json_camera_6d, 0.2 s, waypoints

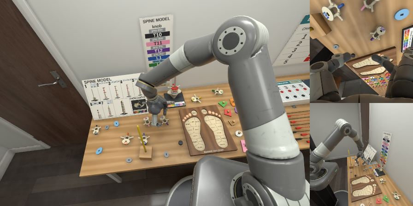R 45 95 839, 30 67 68, 38 -74 56, 58, tips 0 -41 166, 30 123 159, 0 40 168, -30 125 157. Base. Camera 858, -8 -63 -77
{"arm": {"position": [0.045, 0.095, 0.839], "rotation": [-0.875, -0.089, 0.475, 0.379, -0.736, 0.560], "gripper": 0.058, "thumb": [0.000, -0.041, 0.166], "index": [0.030, 0.123, 0.159], "middle": [0.000, 0.040, 0.168], "ring": [-0.030, 0.125, 0.157]}, "base": [0.000, 0.000, 0.000]}

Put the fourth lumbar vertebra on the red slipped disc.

{"arm": {"position": [0.000, 0.115, 0.839], "rotation": [-0.958, 0.175, 0.226, 0.006, -0.778, 0.629], "gripper": 0.058, "thumb": [0.000, -0.041, 0.166], "index": [0.030, 0.125, 0.156], "middle": [0.000, 0.039, 0.167], "ring": [-0.030, 0.124, 0.157]}, "base": [0.000, 0.000, 0.000]}
